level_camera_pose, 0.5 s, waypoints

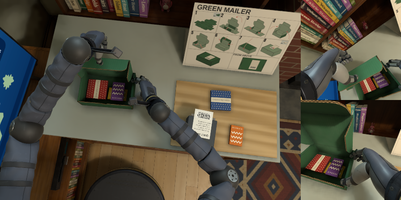R -75 971 273, -57 82 7, 15 2 99, 81, tips 19 -1 125, 23 96 125, 4 96 125, -13 96 121, -28 97 106. L -173 778 359, -1 100 -9, -8 -9 -99, 50, tips 15 -14 125, 21 -79 126, 4 -79 126, -13 -80 122, -27 -82 109. Base. Camera 1214, 0 97 24, 100 0 0
R481743318443582507515502599081t500500500i500500500m500500500r500500500l500500500 L457694340499600491492491401050t500500500i500500500m500500500r500500500l500500500 B500500500

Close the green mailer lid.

R481745318443582505514504599081t497499500i498499500m500499500l500501500 L456709333499598482492482402050t500499500
